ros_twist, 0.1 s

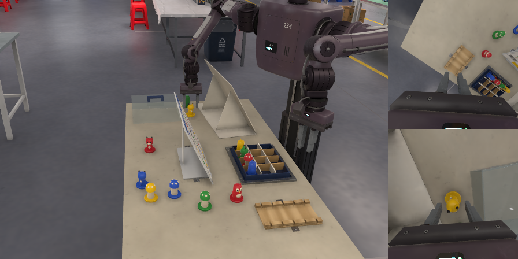R 165 -501 56, 0 0 -100, 82 -57 0, 56. L 437 381 313, 0 0 -100, 5 -100 0, 20. Base. Camera 1290 903 840, -56 -69 -46, -78 62 3

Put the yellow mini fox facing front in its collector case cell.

right_twist: {linear: {x: 0.002, y: 0.000, z: -0.019}, angular: {x: 0.00, y: 0.00, z: 0.00}}
right_gripper: {position: 0.025}
left_twist: {linear: {x: 0.000, y: 0.000, z: 0.000}, angular: {x: 0.00, y: 0.00, z: 0.00}}
left_gripper: {position: 0.020}
cmd_vel: {linear: {x: 0.000, y: 0.000}, angular: {z: 0.00}}
